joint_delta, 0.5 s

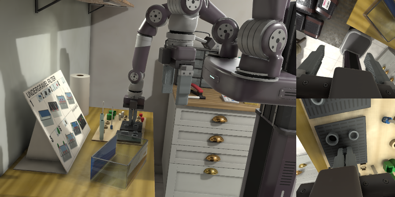R joints 14 55 44 73 2 7 -103, 405 -272 32, 1 0 -100, 100 -5 1, 8. L joints 25 0 26 124 0 31 -10, 302 301 334, -1 0 -100, 25 -97 0, 94. Torso joints 776. Base. Camera 398 1010 519, -4 -96 -28, -100 2 9

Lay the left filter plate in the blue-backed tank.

R443375502600476526733493 B500500500
